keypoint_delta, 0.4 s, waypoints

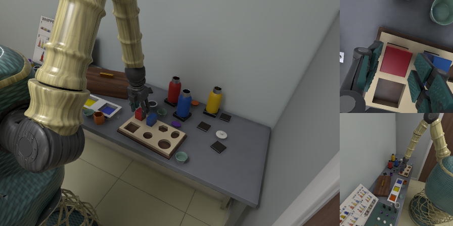R -74 680 841, 9 98 17, 86 1 -51, 51. Base. Camera 765, 7 63 77, 99 -10 0

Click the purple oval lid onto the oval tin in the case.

R501496500486500508514501492 B500500500
